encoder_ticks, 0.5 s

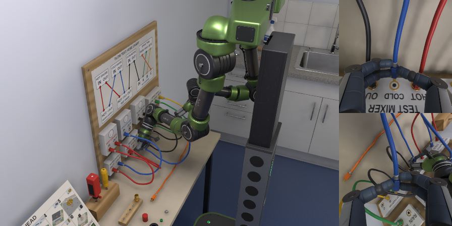R joints -35 -22 128 -13 -109 -19, 341 -66 1053, 46 32 -83, 46 71 53, 7, tips 0 -11 126, 12 13 131, -12 13 131. L joints -30 9 73 -40 -94 -59, 502 78 918, 18 0 -98, 6 100 1, 6, tips 0 10 126, 12 -13 131, -12 -14 132. Torso joints 841. Base. Camera -260 1354 2106, 36 -76 -54, -91 -42 -1
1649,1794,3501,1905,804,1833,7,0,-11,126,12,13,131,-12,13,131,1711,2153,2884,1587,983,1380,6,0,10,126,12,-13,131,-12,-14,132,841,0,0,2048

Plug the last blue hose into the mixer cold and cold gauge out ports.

1649,1793,3501,1905,804,1834,0,0,-1,120,12,1,124,-12,1,124,1734,2205,2818,1589,1003,1369,0,0,-1,120,12,-1,124,-12,-1,124,841,0,0,2048
